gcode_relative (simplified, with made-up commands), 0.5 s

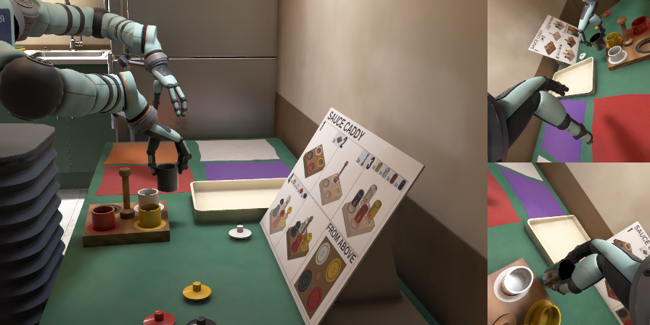R 454 -103 127, 0 0 -100, 94 34 0, 40, tips 13 10 105, 18 63 105, 4 64 105. L 439 173 201, 0 0 -100, -70 72 0, 81, tips 13 10 103, 18 -89 104, 3 -89 105. Base. Camera 531 -1219 483, 8 95 -29, 100 -8 1

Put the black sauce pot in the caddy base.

T1 G91 G1 X-45.7 Y45.8 Z-0.5 A-0.3 B-0.1 C9.8 S25.4
